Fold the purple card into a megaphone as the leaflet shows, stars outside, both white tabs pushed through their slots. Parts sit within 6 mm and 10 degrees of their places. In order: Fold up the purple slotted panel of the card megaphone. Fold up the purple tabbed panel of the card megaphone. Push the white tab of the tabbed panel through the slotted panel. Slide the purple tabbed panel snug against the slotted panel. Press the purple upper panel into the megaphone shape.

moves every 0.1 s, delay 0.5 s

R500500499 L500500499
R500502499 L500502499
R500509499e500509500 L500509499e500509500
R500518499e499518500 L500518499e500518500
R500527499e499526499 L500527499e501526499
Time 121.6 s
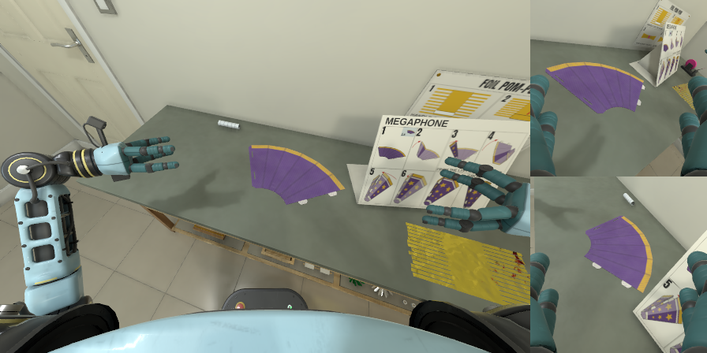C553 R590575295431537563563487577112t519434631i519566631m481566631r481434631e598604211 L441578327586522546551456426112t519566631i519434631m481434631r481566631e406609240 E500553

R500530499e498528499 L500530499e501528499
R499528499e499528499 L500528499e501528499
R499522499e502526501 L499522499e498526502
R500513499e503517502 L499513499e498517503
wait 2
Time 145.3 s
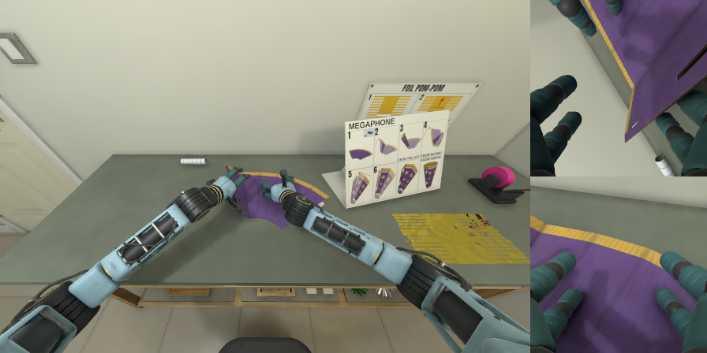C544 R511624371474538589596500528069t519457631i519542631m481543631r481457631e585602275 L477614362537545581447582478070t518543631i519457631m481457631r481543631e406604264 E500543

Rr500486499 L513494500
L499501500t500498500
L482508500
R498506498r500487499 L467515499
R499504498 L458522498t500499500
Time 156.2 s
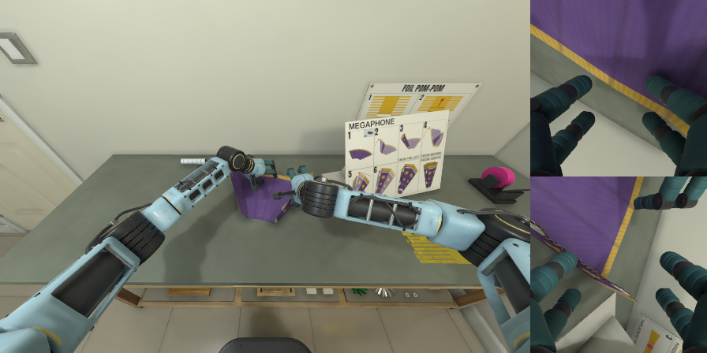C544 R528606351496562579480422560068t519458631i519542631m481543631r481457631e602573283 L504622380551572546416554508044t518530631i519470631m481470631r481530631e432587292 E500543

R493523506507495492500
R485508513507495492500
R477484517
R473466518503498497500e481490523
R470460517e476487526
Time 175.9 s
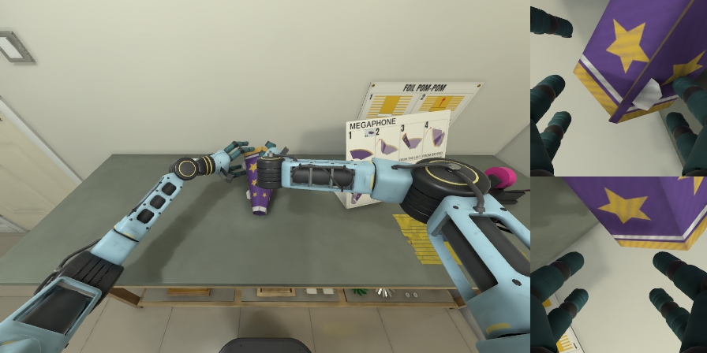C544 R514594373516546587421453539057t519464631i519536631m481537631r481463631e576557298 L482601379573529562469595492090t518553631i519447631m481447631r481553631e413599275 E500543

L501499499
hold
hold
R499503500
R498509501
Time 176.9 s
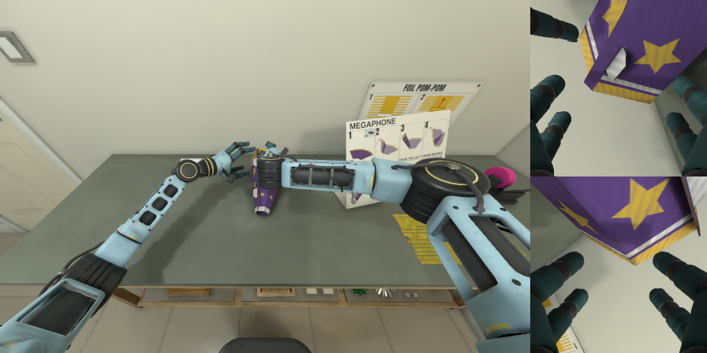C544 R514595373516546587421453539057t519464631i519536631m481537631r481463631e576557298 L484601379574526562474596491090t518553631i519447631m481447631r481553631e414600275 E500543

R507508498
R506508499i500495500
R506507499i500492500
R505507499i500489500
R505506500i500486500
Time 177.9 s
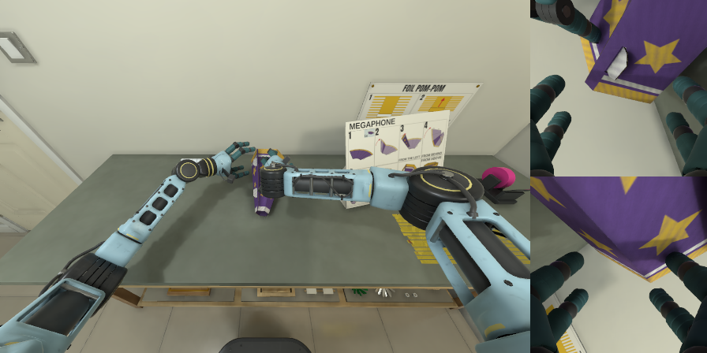C544 R515601373515545588422451538067t519464631i519547630m481537631r481463631e577561298 L484601379574526562474596491090t518553631i519447631m481447631r481553631e414600276 E500543

Ri500472499
R504505500i500471498
R505507500i500470497
R507508500i500469497
R508510500i500469496
R508511500i500468496
R508511500i500470495
R507510500e500500500
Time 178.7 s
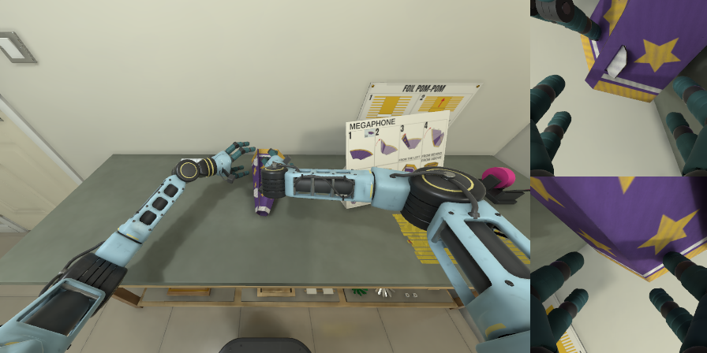C544 R516601373515544588422450538064t519464631i519544631m481537631r481463631e578561298 L484601379574526562474596491090t518553631i519447631m481447631r481553631e414600276 E500543

R505509500e497499501
Re497498501
Ri500477495
hold
Ri500478495
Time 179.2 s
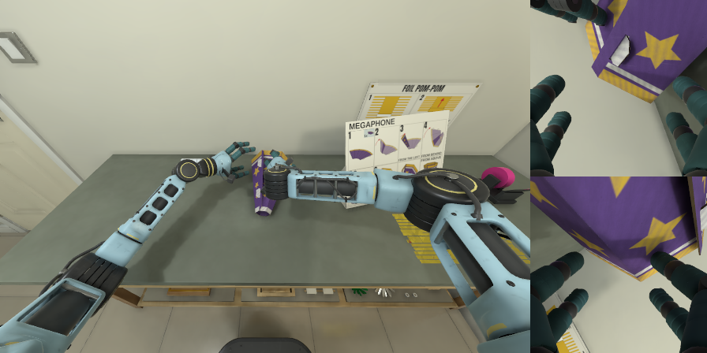C544 R518602373515544588422450538054t519464631i519534631m481537631r481463631e579562297 L484601379574526562474596491090t518553631i519447631m481447631r481553631e414600276 E500543

hold
R502503500i500479495
R502498500i500479496
R503494500498499499500i500481496
R504493499500497502500i500484497
R508495499501494507500i500489498 L501501501500500499500
R513499499503491512500i500496499 L500505503501500497500
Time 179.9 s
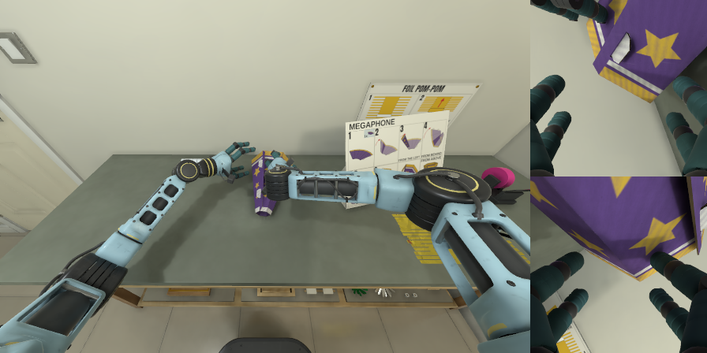C544 R518603373515544588422450538054t519464631i519534631m481537631r481463631e579561297 L484602379574526562474596491090t518553631i519447631m481447631r481553631e414600276 E500543

R516503500505487518500i500504501 L500509505501500495500
R517506500506484522500i500515503 L500513507502499493500
R515508500507483524500i500517503 L500514508502499493500
R511508501507483524500 L501513508502499493500
R507506501506484521500i500508500 L503512507502500494500
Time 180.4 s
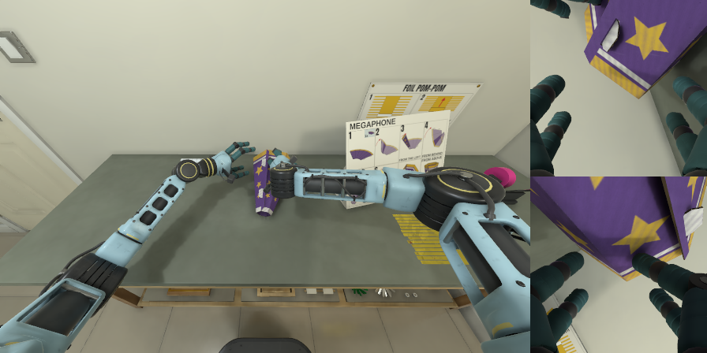C544 R519601372509545589423447535038t519464631i519518628m481537631r481463631e582560296 L484602379574525562475596491090t518553631i519447631m481447631r481553631e414600275 E500543

R504503501505486518500i500504500 L504510505501500494500
R502500501504490513500e511511488 L503507503
hold
R500499499
L500500499
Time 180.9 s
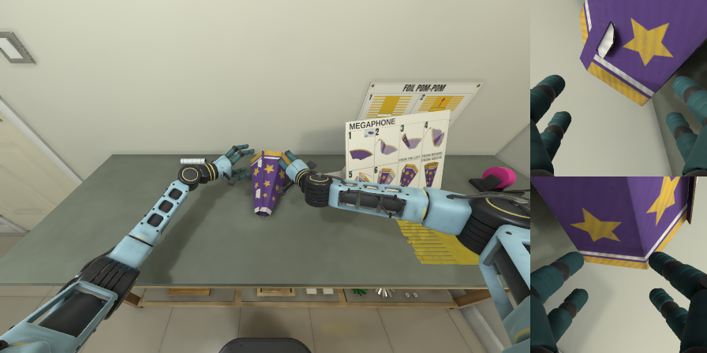C544 R524603373476534591439422513054t519463631i519534631m481537631r481463631e600566286 L484607383576517563484599493090t518553631i519447631m481447631r481553631e419603275 E500543

hold
hold
R498501501 L501498499
R495502502 L502496498
R493502503 L503496498501500500500
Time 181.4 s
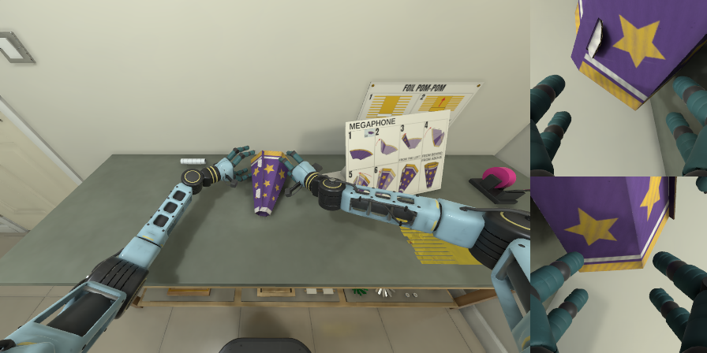C544 R524604374462526589450414504057t519463631i519536631m481537631r481463631e605570281 L485609384577513563489599494090t518553631i519447631m481447631r481553631e424605275 E500543

R493502502 L504497498
R493501501 L505498498
R494500500 L505497498
R495500500t499500500 L505498498
R495500500 L505498498
L505499498
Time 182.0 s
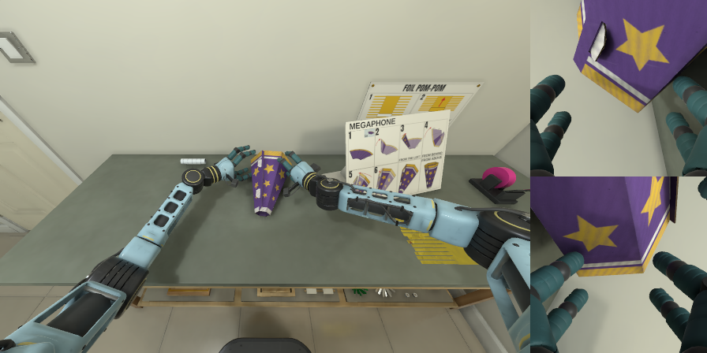C544 R523604375462526589450414504057t519463631i519536631m481537631r481463631e604571281 L486609384577513563488599494090t518553631i519447631m481447631r481553631e424605275 E500543

Rt501502500 Lt501498501
Lt502497501
Rt502503500
Lt502496501
Rt502504500
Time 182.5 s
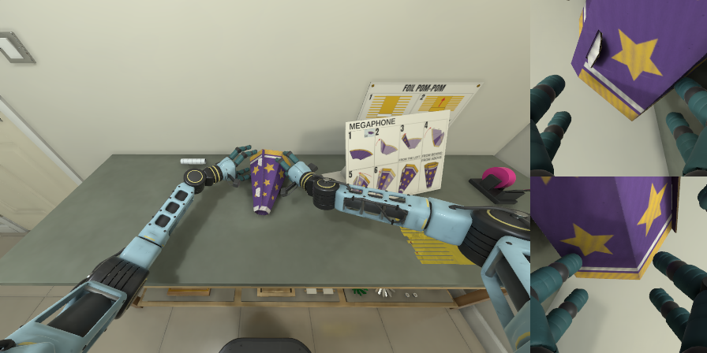C544 R521605375463526589449414504059t517462631i519536631m481537631r481463631e602571283 L487608384577513563488599495091t518555631i519447631m481447631r481553631e424605275 E500543

R496500499 Lt502495501
R495499499 L504499498
R493499499t502504500 L506499498
R492499499 L507498497t502495501
R491499499t502505500 L508498497
R490499499t502506501 Lt502494501
Rt503507501 L508499498
L507499498499500497500t502493501
Rt503506500
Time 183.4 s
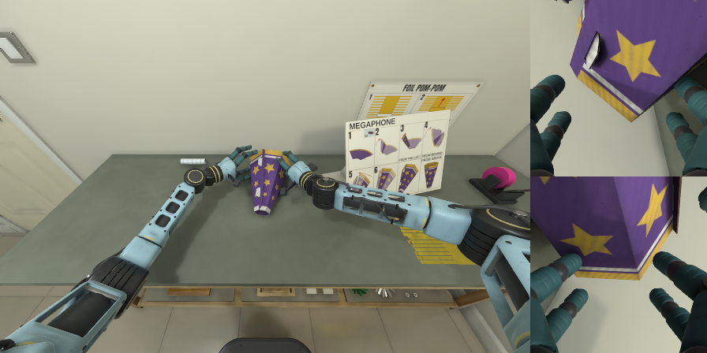C544 R521605376463527589448415504059t518461631i519536631m481537631r481463631e602571283 L487608384577514563487599495091t518555631i519447631m481447631r481553631e424605275 E500543

hold
Lt503494501
hold
Rt503503500
hold
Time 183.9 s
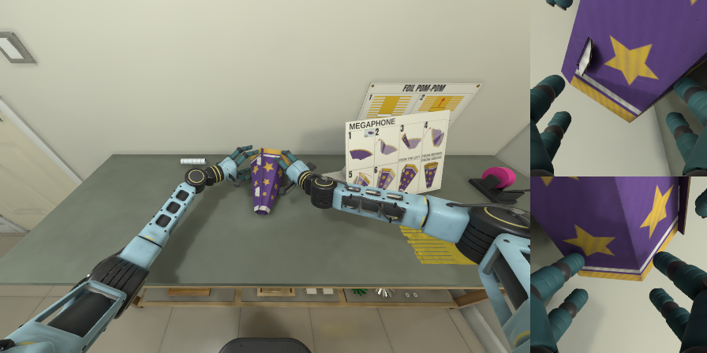C544 R520604376464527589447415504056t518464631i519536631m481537631r481463631e601571284 L488608384576514563486599495090t518554631i519447631m481447631r481553631e424604276 E500543

R496501499t503502500 L505500498
R498501498 L502500499
R501499498t503501500 L498501499
R505498497 L494501499
R508496496 L489500499
R512494495t502496500i500504500m500504500r500496500 L484499499t501499501
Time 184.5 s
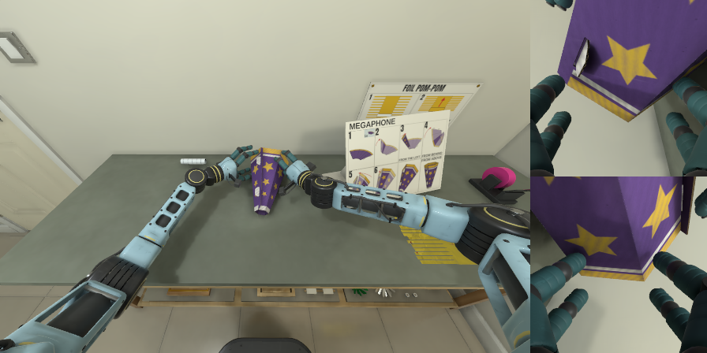C544 R520604376463527589448415504055t518465631i519536631m481537631r481463631e601571284 L488608384576514563486599495089t518553631i519447631m481447631r481553631e424604275 E500543

R516491493t499482500i500516500m500516500r500485500 L479497498t499503500
R517490490t497482500i500516500r500484500e515491489 L476495497t498508499i500496500m500496500r500504500
R518488486499500501500e516488488 L475491493500499500500t498511499i500493500m500493500r500507500
R517486481498501501500m500505500 L475487490499499501500e476495492
R516481474496502501500r500498500 L474481484498498504500e466491488
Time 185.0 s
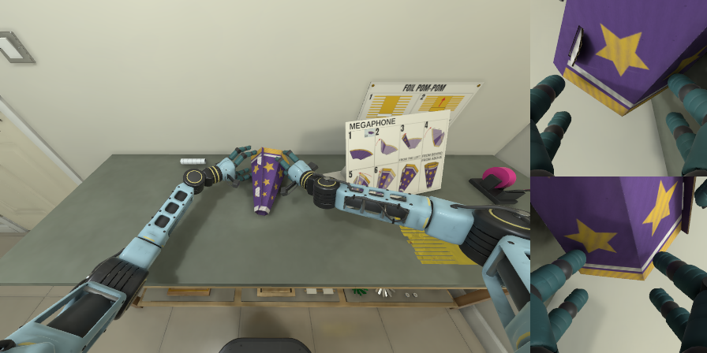C544 R521604375462527589449414504055t521465631i519536631m481537631r481463631e603571282 L487609383577513563487599494085t520549632i519447631m481447631r481553631e424605275 E500543

R514478468494503501500 L473475479496497506500e459486486
R513476462492504502500 L474470473495495508500
R511475460491505503500 L475468470494494509500
R509477461491505503500 L479470471495494509500
R507480465492504502500 L483473475495495508500
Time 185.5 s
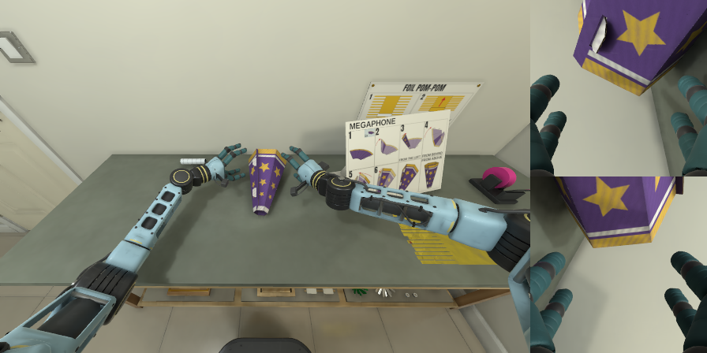C544 R529599370462527589450413505088t519447631i519552631m481552631r481448631e609567277 L476606382576513563488599494101t519559631i519442631m481441631r481559631e418604272 E500543

R505487476 L489481483497497506500
R502494487497501501500 L494490491498499503500
hold
R500499499 L500499499
hold
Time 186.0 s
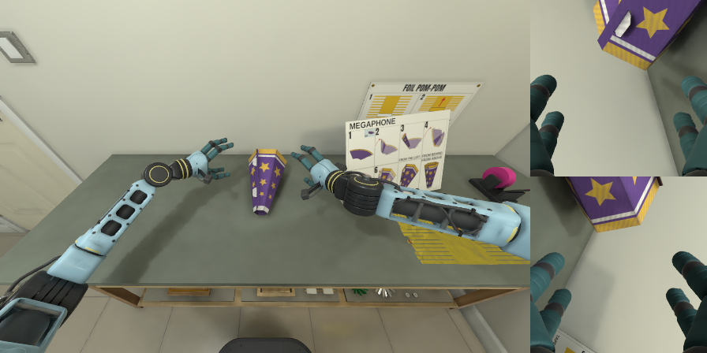C544 R534590356466535587454413517089t519447631i519553631m481553631r481447631e618559268 L465595372569526567478596485104t519560631i519440631m481440631r481560631e399597265 E500543

hold
hold
hold
hold
hold
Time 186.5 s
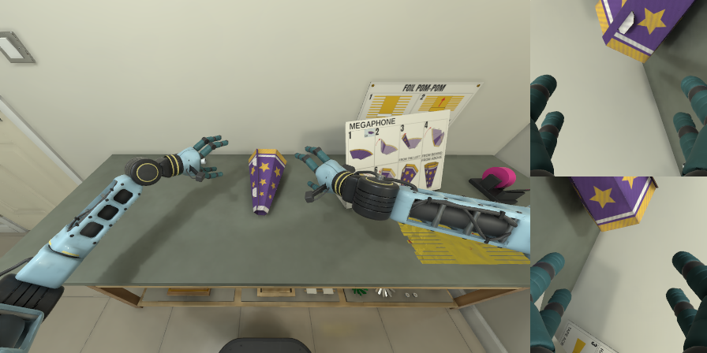C544 R535587350468539586455413522089t519447631i519553631m481553631r481447631e620558265 L462591368566532568473595482104t519560631i519440631m481440631r481560631e394593263 E500543

R500500499
hold
hold
hold
hold
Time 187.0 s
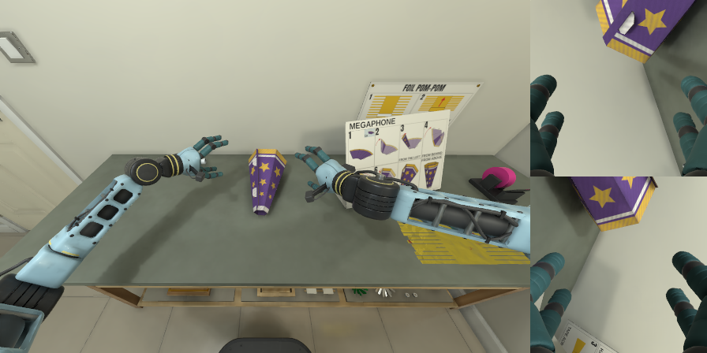C544 R535587350468539586455413522089t519447631i519553631m481553631r481447631e620557265 L462590368566532568473595482104t519560631i519440631m481440631r481560631e394593263 E500543

hold
hold
hold
hold
hold
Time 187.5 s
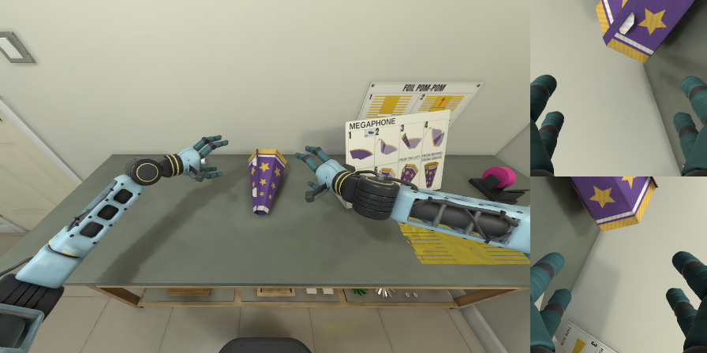C544 R535587350468539586455413522089t519447631i519553631m481553631r481447631e620557265 L462590368566532568473595482104t519560631i519440631m481440631r481560631e394593263 E500543

done
